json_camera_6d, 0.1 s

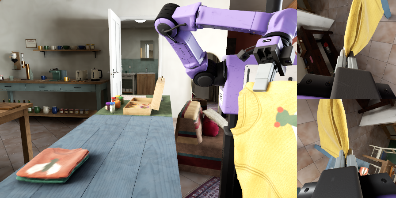R 267 -24 465, -44 84 -33, -62 -55 -56, 7. L 346 -5 357, -60 79 -11, 62 55 56, 7. Base. Camera 1197, 0 -98 -19
{"right": {"position": [0.267, -0.024, 0.465], "rotation": [0.651, 0.045, -0.758, -0.619, -0.547, -0.564], "gripper": 0.007}, "left": {"position": [0.346, -0.005, 0.357], "rotation": [-0.500, -0.268, 0.824, 0.623, 0.549, 0.557], "gripper": 0.007}, "base": [0.000, 0.000, 0.000]}

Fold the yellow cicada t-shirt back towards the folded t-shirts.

{"right": {"position": [0.265, -0.027, 0.470], "rotation": [0.652, 0.041, -0.758, -0.619, -0.549, -0.562], "gripper": 0.006}, "left": {"position": [0.344, -0.008, 0.362], "rotation": [-0.501, -0.264, 0.824, 0.623, 0.550, 0.556], "gripper": 0.005}, "base": [0.002, 0.000, -0.006]}
